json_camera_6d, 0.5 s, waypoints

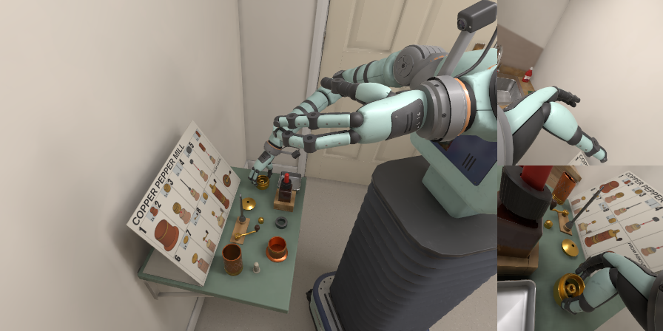R 48 51 1084, 3 71 70, -85 39 -35, 45, tips 13 9 105, 20 68 105, 5 65 106. L 66 -70 330, -77 -30 56, 61 -60 52, 81, tips 13 10 103, 18 -89 104, 3 -89 105. Base. Camera 1686, -3 -71 -70
{"right": {"position": [0.048, 0.051, 1.084], "rotation": [0.522, 0.588, -0.618, -0.852, 0.386, -0.352], "gripper": 0.045, "thumb": [0.013, 0.009, 0.105], "index": [0.020, 0.068, 0.105], "middle": [0.005, 0.065, 0.106]}, "left": {"position": [0.066, -0.070, 0.330], "rotation": [-0.179, -0.745, -0.643, 0.611, -0.596, 0.521], "gripper": 0.081, "thumb": [0.013, 0.010, 0.103], "index": [0.018, -0.089, 0.104], "middle": [0.003, -0.089, 0.105]}, "base": [0.000, 0.000, 0.000]}

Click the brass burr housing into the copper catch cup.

{"right": {"position": [0.049, 0.051, 1.084], "rotation": [0.518, 0.595, -0.614, -0.855, 0.382, -0.351], "gripper": 0.025, "thumb": [0.015, 0.043, 0.096], "index": [0.019, 0.050, 0.102], "middle": [0.004, 0.048, 0.099]}, "left": {"position": [0.066, -0.070, 0.329], "rotation": [-0.176, -0.745, -0.644, 0.611, -0.596, 0.522], "gripper": 0.081, "thumb": [0.013, 0.010, 0.103], "index": [0.018, -0.089, 0.104], "middle": [0.003, -0.089, 0.105]}, "base": [0.000, 0.000, 0.000]}
